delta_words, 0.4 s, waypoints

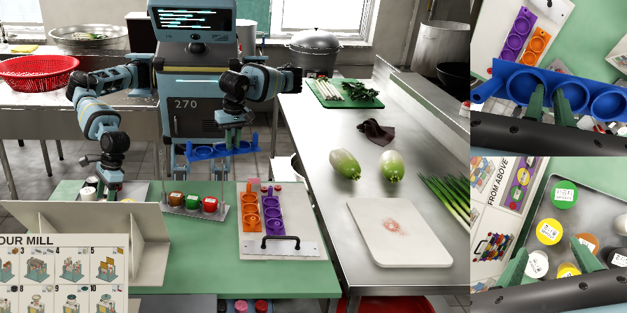R -414 774 1108, -24 96 -17, -60 -1 80, 69. L 9 588 1164, 0 100 1, -93 1 -36, 17. Base. Camera 1733, 1 47 88, 100 -3 0

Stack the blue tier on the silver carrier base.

R left 22 down 30 near 12 tipaway 0 L left 87 down 10 near 5 cw 26 close 17 B500500500
